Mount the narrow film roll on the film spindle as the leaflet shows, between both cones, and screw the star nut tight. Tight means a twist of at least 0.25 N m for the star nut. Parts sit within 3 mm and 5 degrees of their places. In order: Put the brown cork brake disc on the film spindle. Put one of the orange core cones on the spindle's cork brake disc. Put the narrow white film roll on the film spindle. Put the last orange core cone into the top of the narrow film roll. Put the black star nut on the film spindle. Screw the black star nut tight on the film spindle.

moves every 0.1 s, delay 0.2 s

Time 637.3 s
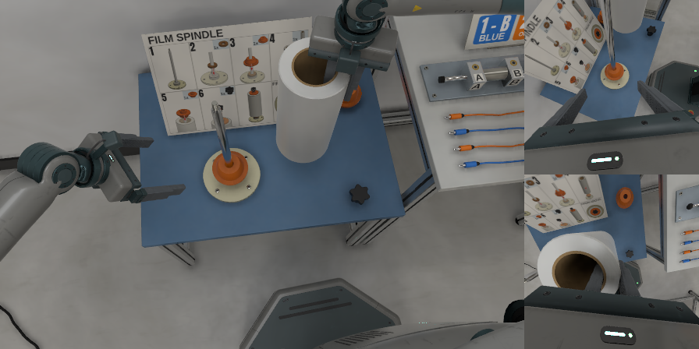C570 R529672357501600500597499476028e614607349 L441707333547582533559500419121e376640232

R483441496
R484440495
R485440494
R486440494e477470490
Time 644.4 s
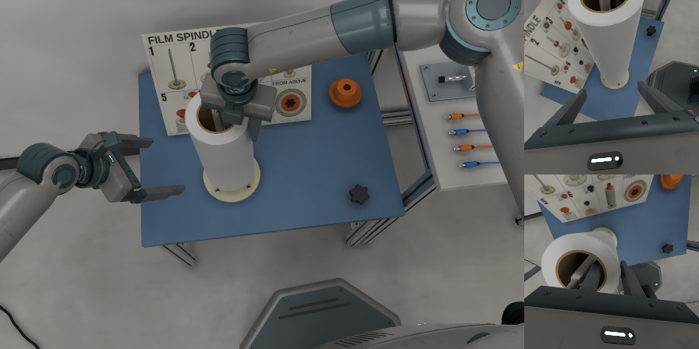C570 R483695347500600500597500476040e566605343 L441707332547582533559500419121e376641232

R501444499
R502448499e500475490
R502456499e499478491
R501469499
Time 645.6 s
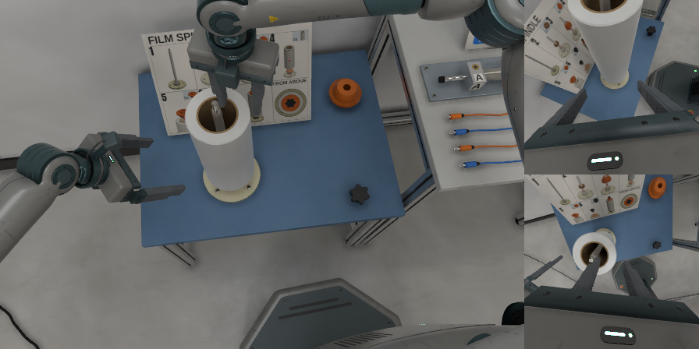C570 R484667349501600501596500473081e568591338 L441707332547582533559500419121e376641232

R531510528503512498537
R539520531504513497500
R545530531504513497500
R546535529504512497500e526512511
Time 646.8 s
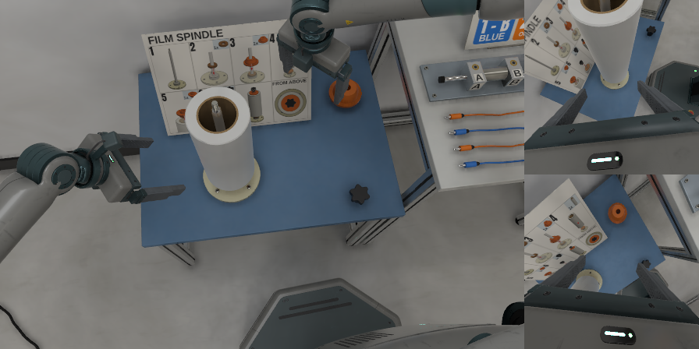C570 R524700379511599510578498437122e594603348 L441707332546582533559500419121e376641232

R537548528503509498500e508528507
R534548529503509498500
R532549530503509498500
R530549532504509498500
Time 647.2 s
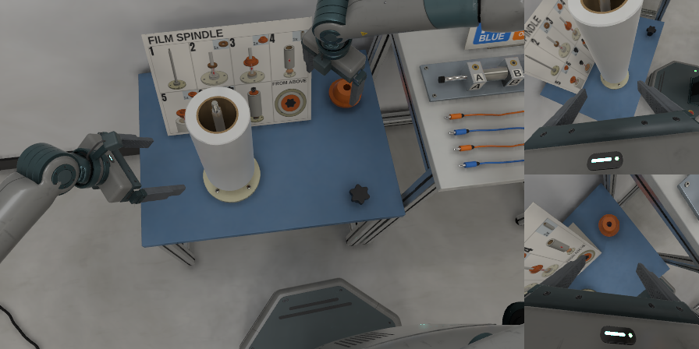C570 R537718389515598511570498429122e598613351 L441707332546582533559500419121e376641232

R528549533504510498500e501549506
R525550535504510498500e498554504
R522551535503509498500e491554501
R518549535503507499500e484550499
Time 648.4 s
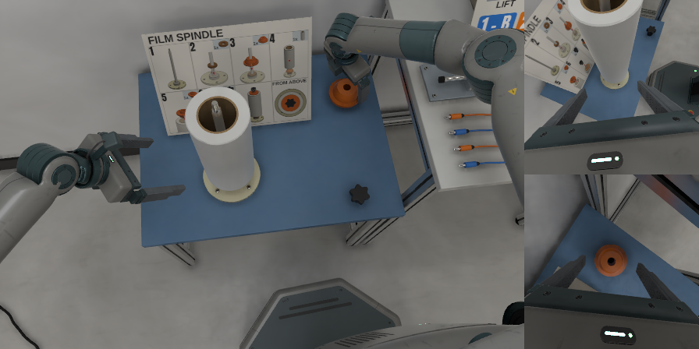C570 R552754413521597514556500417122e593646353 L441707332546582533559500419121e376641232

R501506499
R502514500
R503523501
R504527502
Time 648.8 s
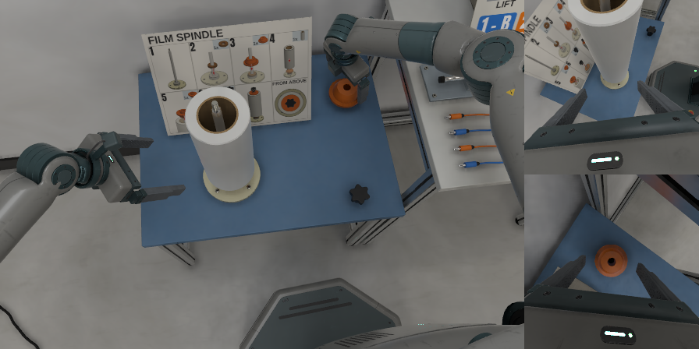C570 R553756413521597514556500417122e592648352 L441707332546582533559500419121e376641232

R504528501
R504524501
R503519500
R502514500
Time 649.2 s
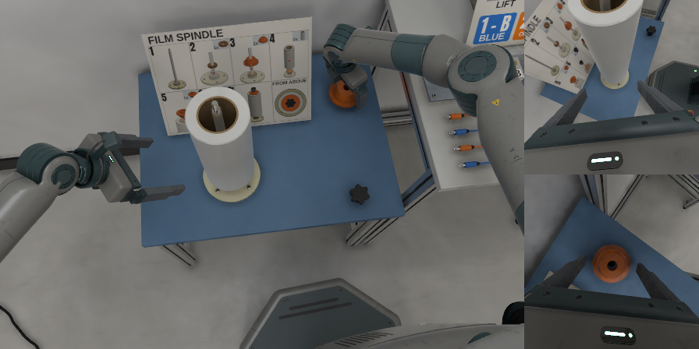C570 R553765414521597514555500417122e590655351 L441707332546582533559500419121e376641232

R502507500
hold
hold
R501499499
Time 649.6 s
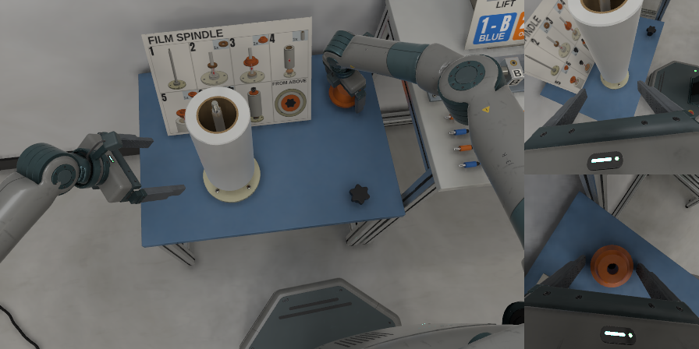C570 R554770414521597514556500417122e588660350 L441707332546582533559500419121e376641232

hold
R501499499500500500466
hold
hold
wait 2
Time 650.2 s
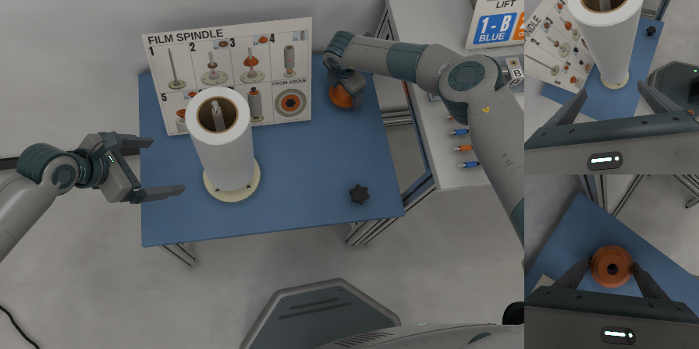C570 R554770415521597514556500417093e588660350 L441707332546582533559500419121e376641232

R501499499500500500494
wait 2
R500491498500500503500 L502496500502501498460
R498481496498499506500 L503491500504502495460
R495466493496499511500 L506477501508503490460
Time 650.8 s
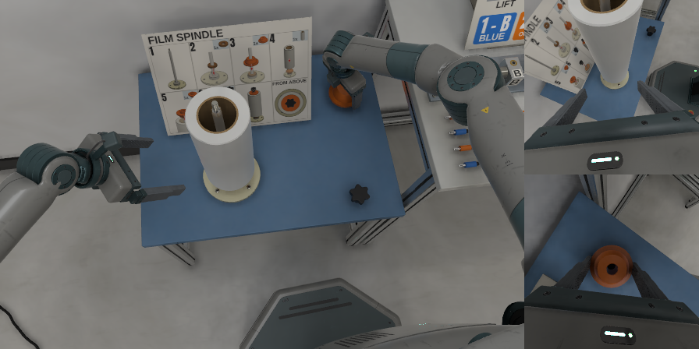C570 R554770414521597514556500417093e588660350 L441707332547582533558500419121e376641232

R490455487494499515500 L510461501510504487471
R486446480492499519500 L515448503512504486500
R482442474491499521500 L520442504511505486500
R480441469490499522500 L525440505511505487500
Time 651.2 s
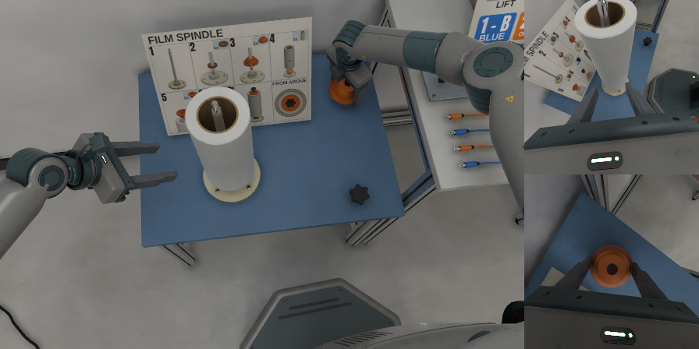C570 R551759412508599509556503417093e602649353 L443698333557572539555501417060e376640226

R477441466490498522500e543477497 L528440506510504487500
R476442464490498522500 L531442506510504488500
R475442463491498522500 L533443507509504488500
R475443462491499522500 L537445508509504488500
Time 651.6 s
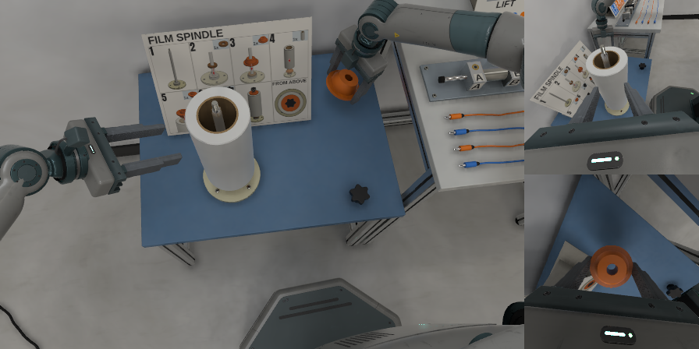C570 R544738401482598498556509418093e620639352 L451677335570557544551503414060e376639226

R475442462490499522500 L540447509509504487500e501498521
R474442463490498522500 L543451510510504487500
R473442464490498522500 L544454511510504487500
R472442465491498523500 L545462512510504488500
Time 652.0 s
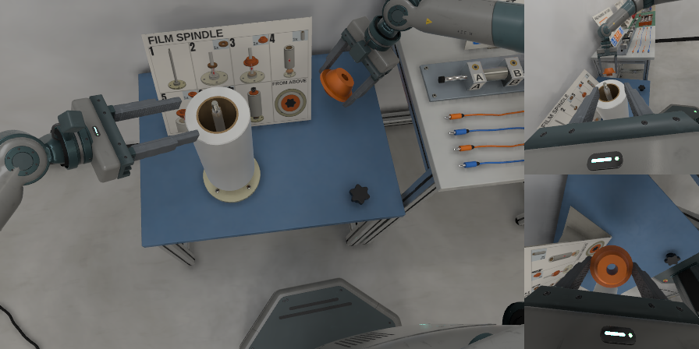C570 R535718388457589487554514417093e633637348 L464657339579541546548506412060e376638232

R472441466490498523500e518508493 L544471512509504488500
R472440468490498523500e514509494 L538482512508503490500
R471439469490498522500 L529490509506502493500
R470439470491499522500 L517495505504501496500
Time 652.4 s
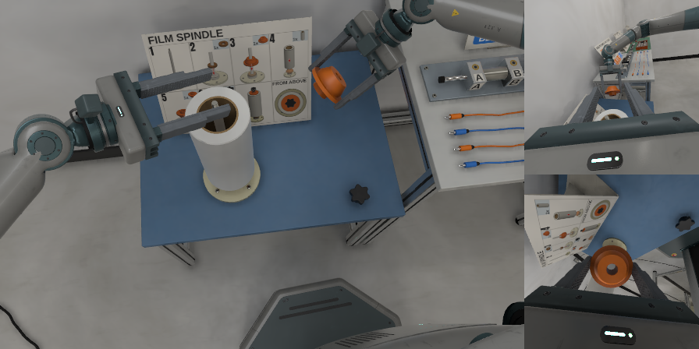C570 R525698375435573477552519417093e641639345 L480645343586523545544509411060e377641242

R470440471491499522500 L508498501
R470441472491499523500 L503499499500500499500
R469442474491498523500e493522501
R470445476491498522500e489524502
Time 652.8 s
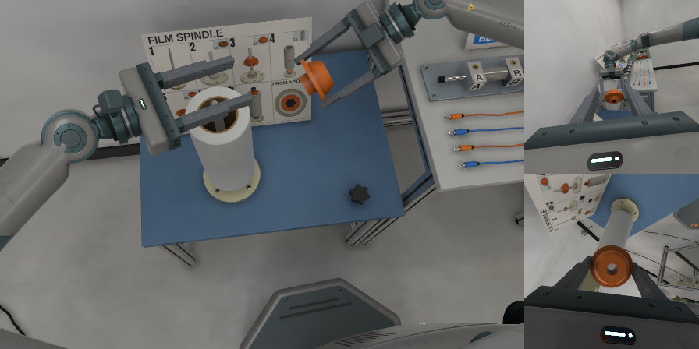C570 R514677365419550469547523415093e643643344 L485643346588517545543511411060e378643246

R471448478491498522500e487526502
R475454480491499521500e486530501
R479461483492499519500e485528501
R484471486495499513500e488519501
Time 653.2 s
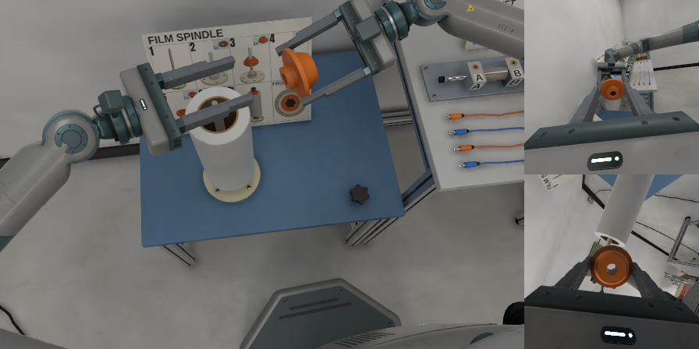C570 R504660358411527463543525414093e641649345 L486643346588517545543511411060e378643246

R487479489e488508503
R492487493e491502503
R497493496499500501500e495500502
Re497501501
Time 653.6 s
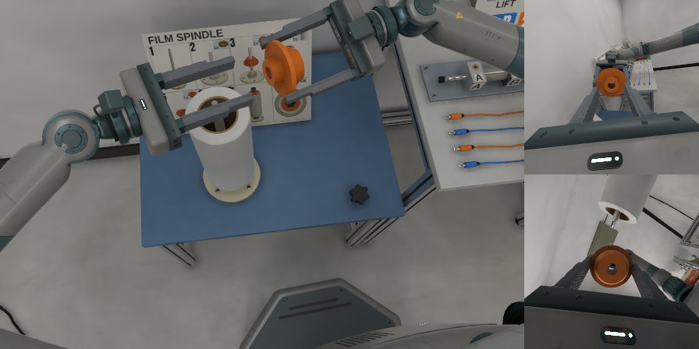C570 R497648352408508461540526412093e636655345 L486644346588517545543511411060e378643246

hold
hold
L508500503
L514501507e504498516
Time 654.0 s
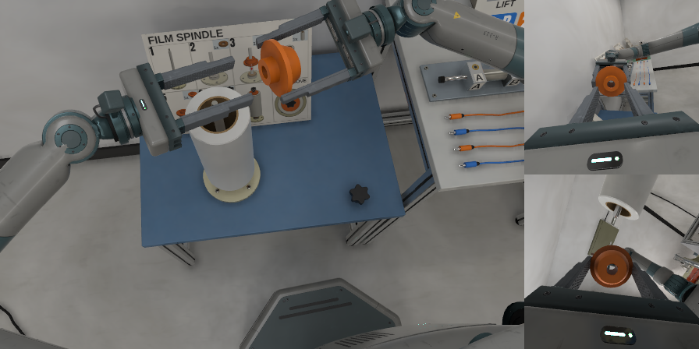C570 R496647352408507461540526412093e636656345 L486643346588517545543511411060e378643246

L520503510
L521503510
L521504508
L518502507
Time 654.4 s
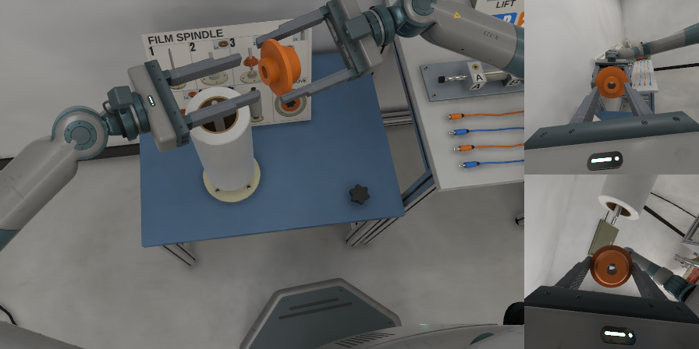C570 R496647352408507461540526412093e636655345 L489644348588517545543511411060e379642250

L516502506
L514501505
L509500503
L505499501
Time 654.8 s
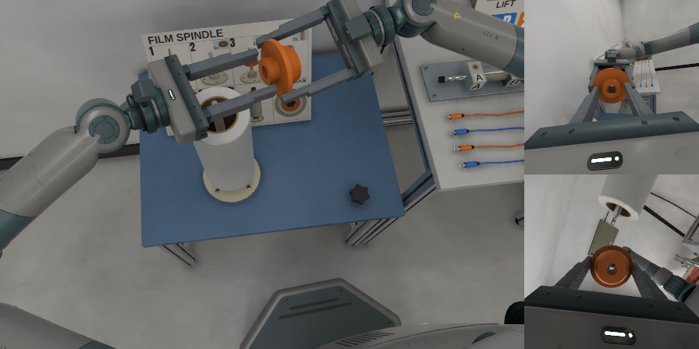C570 R496647352408508461540526412093e636655345 L496646351588517545543511411060e382642258

hold
hold
hold
L501499499500500500476
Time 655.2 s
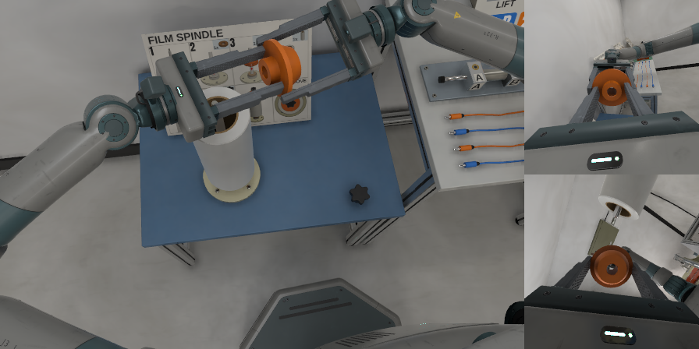C570 R496647352408508461540526412093e636655345 L498646352588517545543511411060e382642259

hold
hold
hold
hold
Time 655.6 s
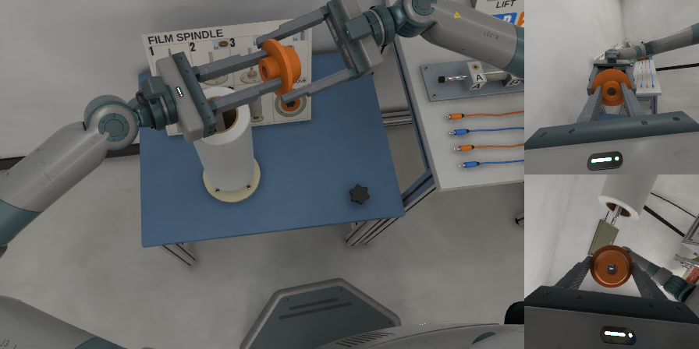C570 R496647352408508461540526412093e636655345 L498646352588517545543511411043e382642259

hold
R501499499501500500529 L501499499500500500490
hold
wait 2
R506500501 L497497496
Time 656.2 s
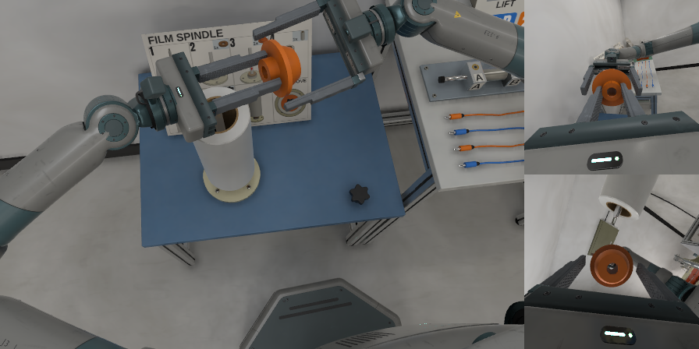C570 R496647352408508461540526412122e636655345 L498646352588517545543510411043e382642259

R514502505 L488496492
R524504510 L481495489
R532506514 L479495488500500502500e494496481
R535509513502500497500 L484497491497499505500e495486487
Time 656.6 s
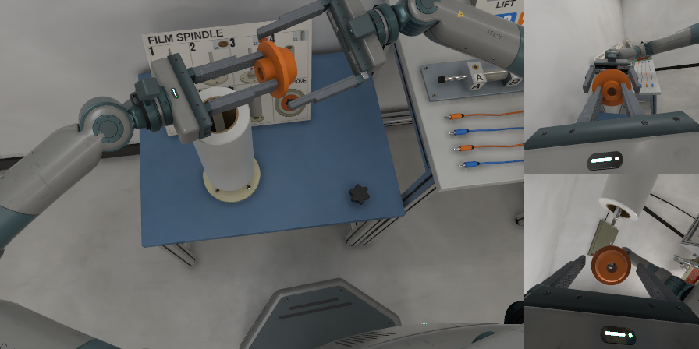C570 R499648353408508461540526412122e637655345 L495646351588517545543510411043e381642257

R533514510504500492500 L489499495494498510500
R531523503506499487500 L493502498491498514500
R530533497507499484500 L492502500489497517500
R529543491508499482500e520479493 L491503502488497518500
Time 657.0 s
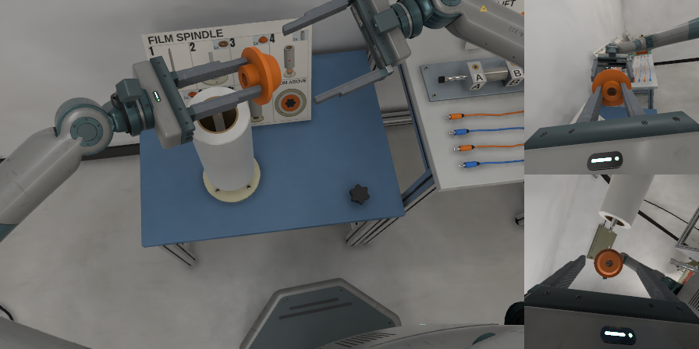C570 R511652358409514461541526413122e644655342 L489645348586526545544510411043e379638251

R528550486508500480500e519478493 L490503502488497518500
R526554482509500479500e516479494 L488503502489497518500
R524557479509500479500e512483495 L487503502489496518500
R521558478509499480500e506485498 L487502502489497518500
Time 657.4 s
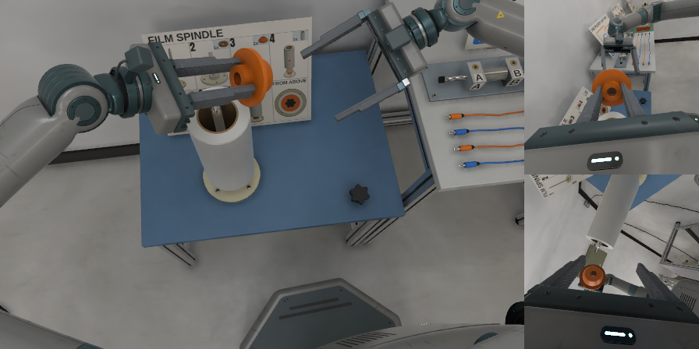C570 R522671354416541464548524416122e654646338 L485647349574553541545506411043e381624257

R520559478509499480500e502485500 L486502502488497518500
R520559478509499480460e499485502 L486502502488497518500
R520558479509499479460e494484505 L487502503488497518500
R521559480509499479460 L488502503489497518500
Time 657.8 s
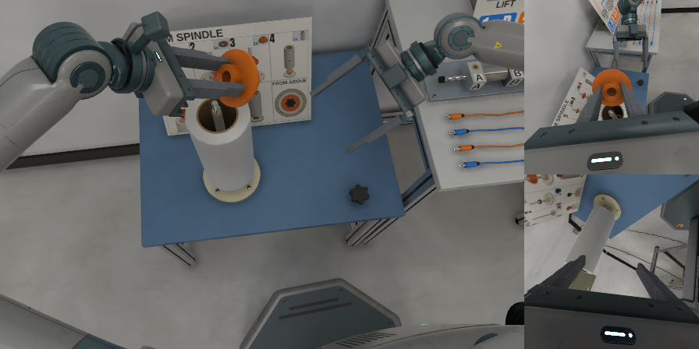C570 R529692347429563469554521419114e656640338 L480648350558574534548503412043e385615264

R521558482509500479487 L489503502489497518500
R523558484509500480500 L490503502489497518500e522473527
R525558485509500480500 L491504501488497518500e524474528
R527558487509499480500 L492503500489497518500e527474529
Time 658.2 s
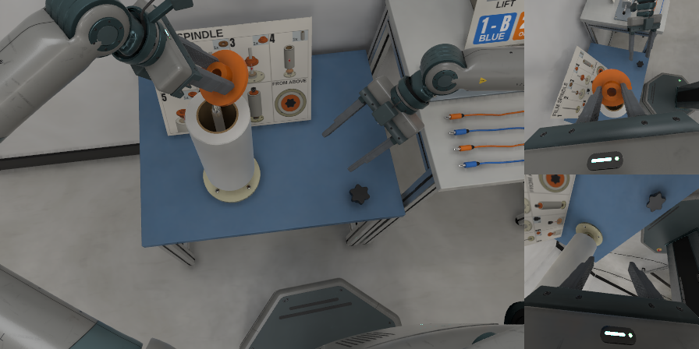C570 R536714340448582477559516421082e653637340 L475650351539589524551501414043e392606273

R529558488509499479500 L493505499488497518500e529477529
R530556490509499479500 L495505498489497518500e530478528
R530555492509500480500 L496506497489497518500
R529552494509500480500 L496505496490497516500
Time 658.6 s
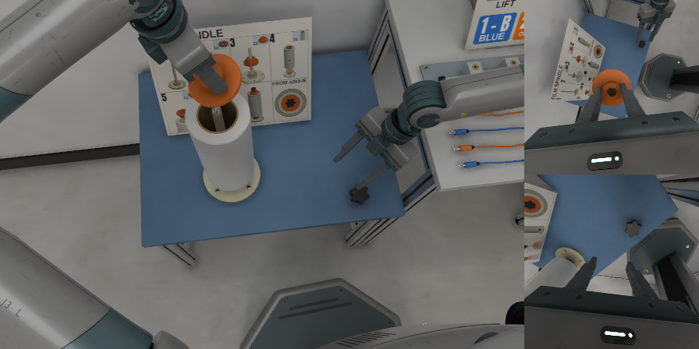C570 R546735336470594486563509423070e645638344 L472652352518598511554500416043e402597283

R527548495509500480500 L497504495492498512500
R521540496508499483500 L498502496495499508500
R514529497506500487500
R508518499504500492500
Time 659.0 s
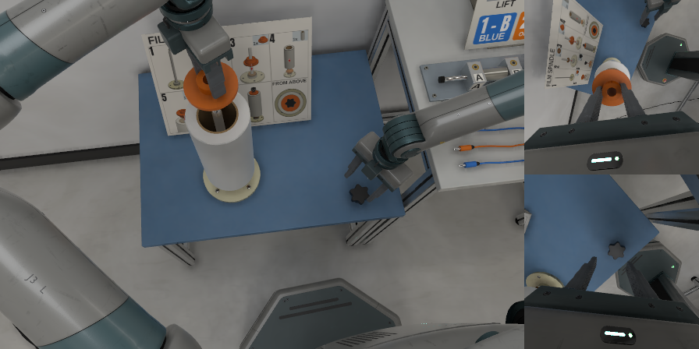C570 R556753335493600497564502424070e634645347 L471654351501600500556500417043e410592290

hold
hold
hold
hold
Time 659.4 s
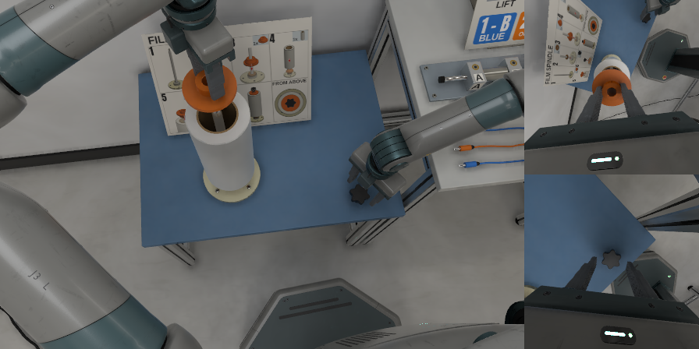C570 R558758335500600500564500424070e630648348 L471654350500600500556500417043e411592290

R500499499
L501499498
R499499498
hold
L500499499
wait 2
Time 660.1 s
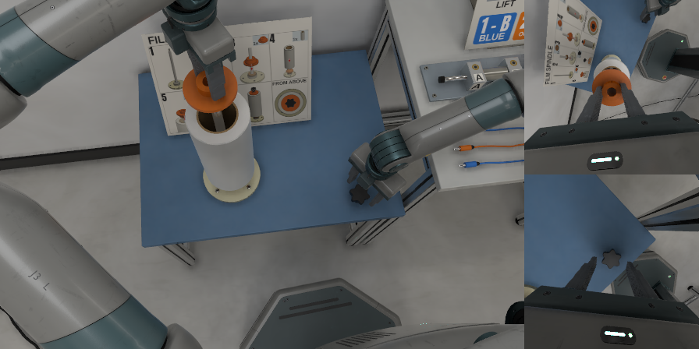C570 R557758334500600500565500424070e630648348 L471655350500600500556500417043e411592290

L501506500
L502513500
L502519500
L501520500
L501520499e499509504
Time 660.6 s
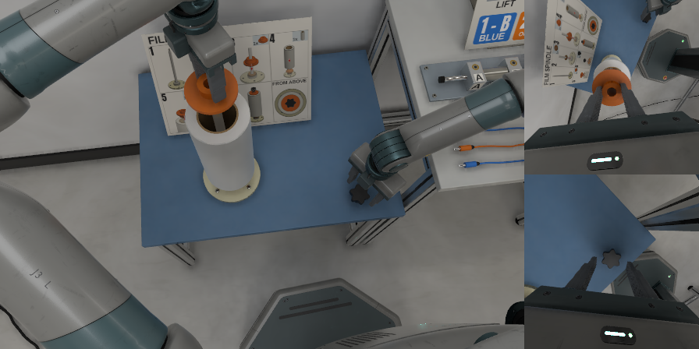C570 R557758334500600500565500424070e630648348 L471658351500600500556500417043e410593291

L500519499e499509504
L500519498e500508504
Re497498501 L500520498
L501520499
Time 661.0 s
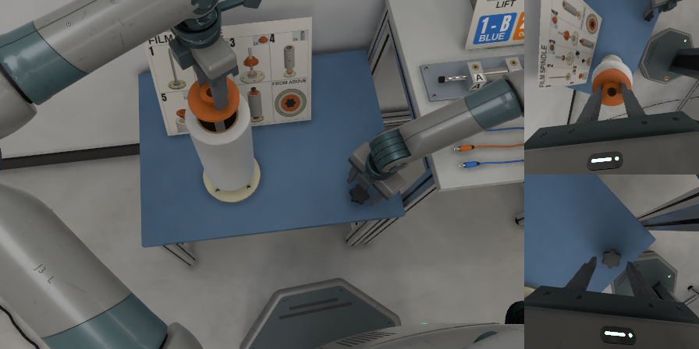C570 R557758334500600500565500424070e630648348 L471665351500600500556500417043e410596292

L501519499
L501518499
L500516499
L500514499
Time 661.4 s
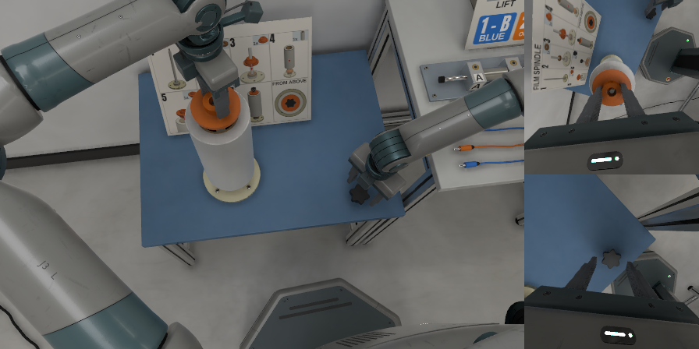C570 R557758334500600500565500424070e629647349 L471673351500600500556500417043e409600293

L501511499
L501507499
hold
hold
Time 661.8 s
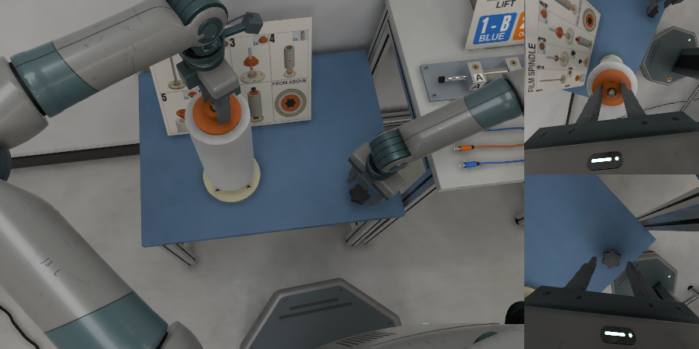C570 R557758334500600500565500424070e629647349 L471678351500600500556500417043e408603294

L500501499500500500523
hold
hold
hold
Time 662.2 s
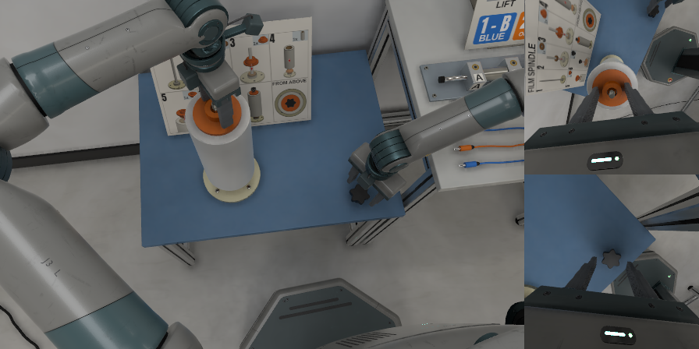C570 R557758334500600500565500424070e629647349 L471679351500600500556500417066e408604294

R500500499 L501497498
R501507500 L501492499
R501515500500501500500 L501486499
R501522500 L501477499
R500523500 L501471499e505485498
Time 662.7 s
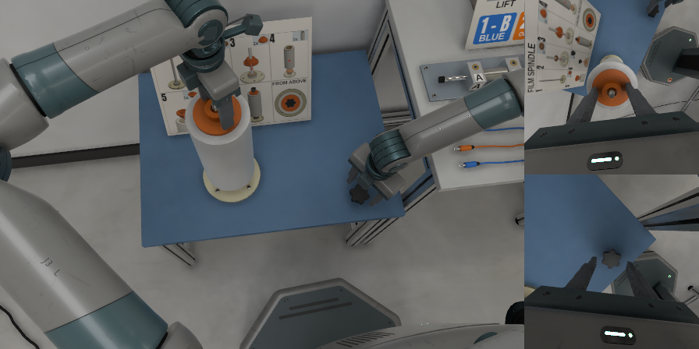C570 R558759334500600500564500424070e629649348 L471678351500600500556500417066e408603294

R501521500 L501472499
R501516500 L500477499
R501509499 L500487498
hold
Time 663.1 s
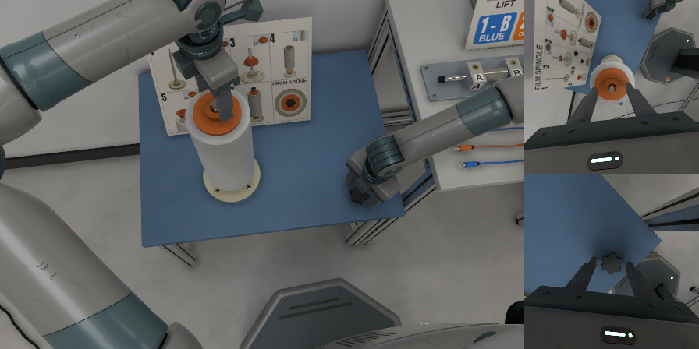C570 R557766335500600500564500423070e628654348 L471670351500600500556500417066e409598293

R500500499 L500498499
hold
R500500499500500500469
hold
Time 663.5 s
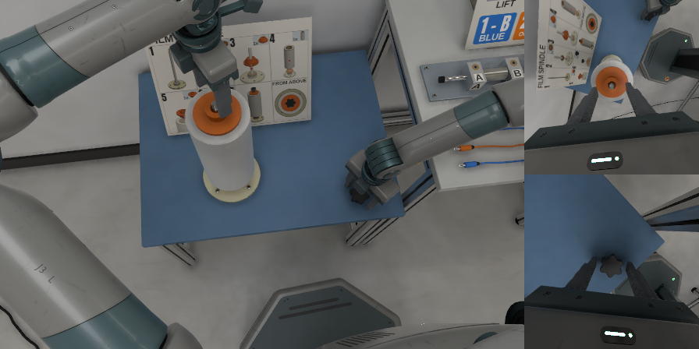C570 R558769335500600500564500423070e628655348 L471666351500600500556500417066e409597292

hold
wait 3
R499490499500498500500 L493495493
R497480500500496500500e496484504 L485490486
R491465500501491500500e492472507 L473484475
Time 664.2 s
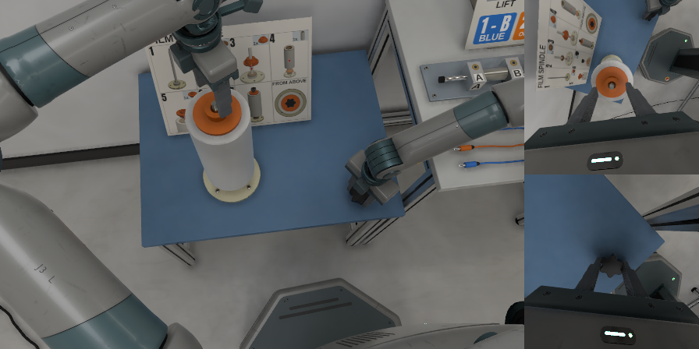C570 R558769334500600500564500423049e628655348 L471666351500600500556500417066e409597292

R484455499500486500500 L464481466
R474448500500482500500 L458480461
R466446500500480499500 L455483459e469503455
R460447500500480499500 L454487459e470505453
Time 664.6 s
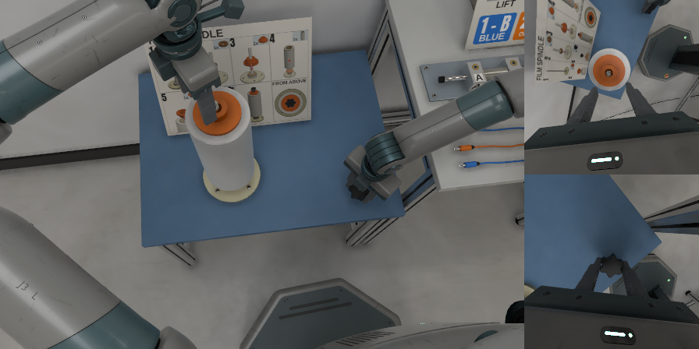C570 R554757335499600500573501432049e624644350 L461661342500600500556500417066e399597279

R458449500500480499500 L454490459
R458450500500480500500 L455494458
R458449500500479501500 L457497460
R460448499500479501500 L465500467
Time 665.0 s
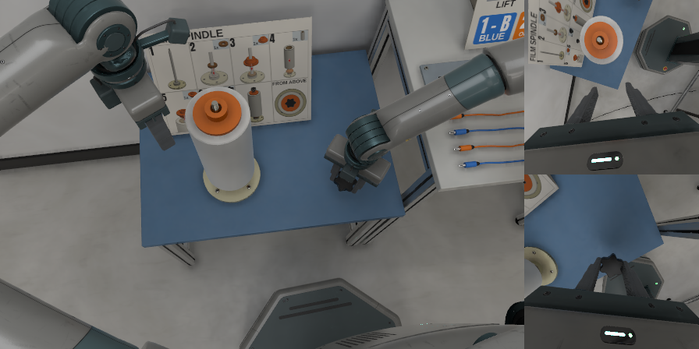C570 R539738335501600500588500452049e611630353 L445657327500600501556500417066e388600261

R461446500500479500500e469465498 L475500475
R464445499500478500500e471465496 L487500486
R466443500500478500500e473465494
R469442499500478500500e477468493
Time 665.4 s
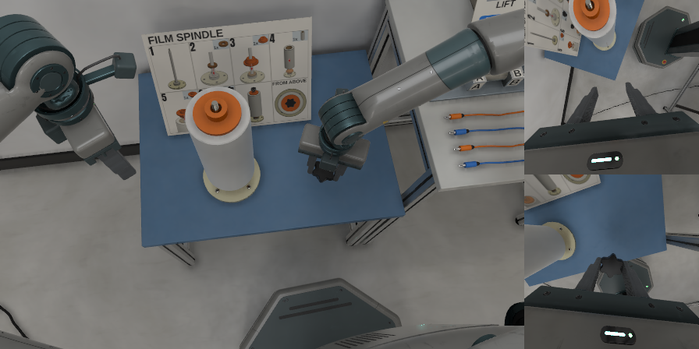C570 R525719335500600501597500477049e600617352 L432657316500600501556500417066e382606248

R469441500500478500500e478469492
R470441500500478500500e479473492
R470441501500478500500e479474491
R468442502500478500500e477478491
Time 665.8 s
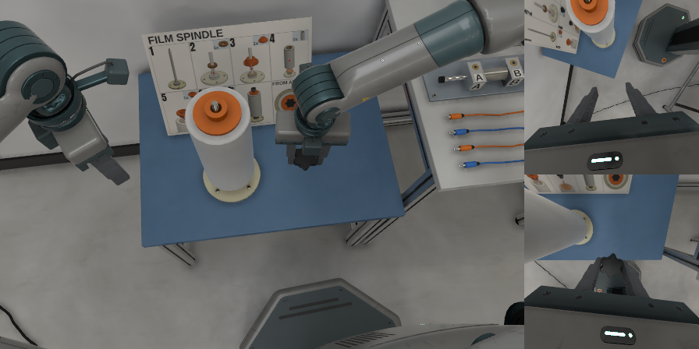C570 R513698335500600500600500505049e592605349 L432657316500600500556500417066e382606248

R466444505500478500500e473480490 L501499499
R462448508500478500500e468485490
R458451511500478501500e463488489
R454458515500477501500e457494488
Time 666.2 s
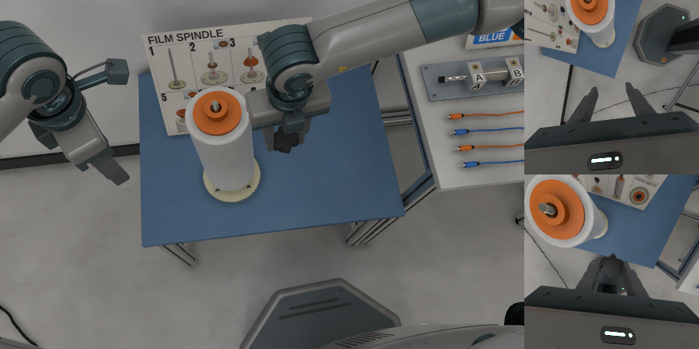C570 R501678336500600500595500532049e583598346 L431657315500600500556500417066e382606248

R451465519500477501500
R452476523501479500500
R455485524501482501500
R465494522502486501500
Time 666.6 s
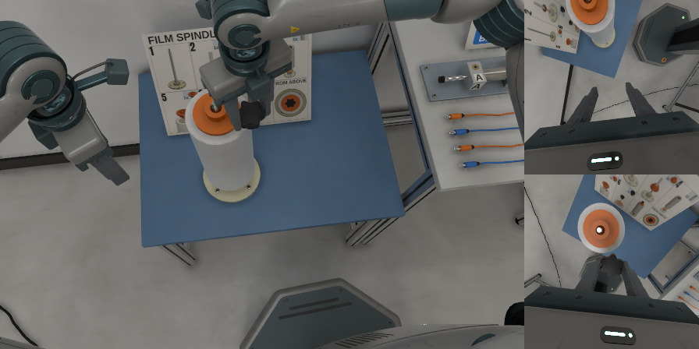C570 R486665341500600499584500554049e571596342 L431657315500600500556500417066e382606248

R476498517501488501500
R489500510501481501500
R496500504501474501500
R501500501501479501500
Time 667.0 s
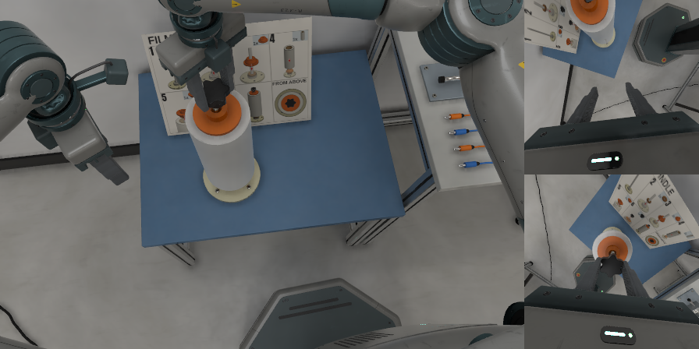C570 R471661350500600499570500571049e555600337 L431657315500600500556500417066e382606248

R502499499501489500500
hold
R501499499
hold
